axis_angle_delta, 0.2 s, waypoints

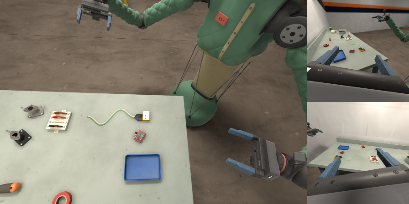R 659 -391 276, 65 76 -9, 74 -59 31, 110. L 628 338 191, 37 -92 -9, -91 -34 -25, 110. Camera 891 217 660, -35 -33 -88, -72 69 3

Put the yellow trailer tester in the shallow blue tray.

right position: 2.2 4.3 -1.0; rotation: -0.57 0.08 0.82 5.5
left position: 0.5 -3.2 -1.1; rotation: 0.42 0.65 0.64 4.7
